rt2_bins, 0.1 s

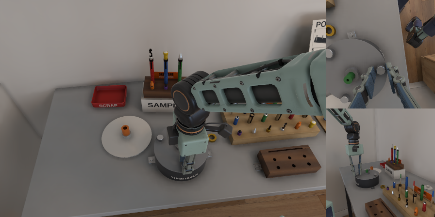R 361 -44 93, 1 0 -100, -80 60 0, 27. Base. Camera 183 225 695, 45 -47 -76, -73 -68 -2

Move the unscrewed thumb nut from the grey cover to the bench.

0 128 128 128 128 128 105 205 128 128 128
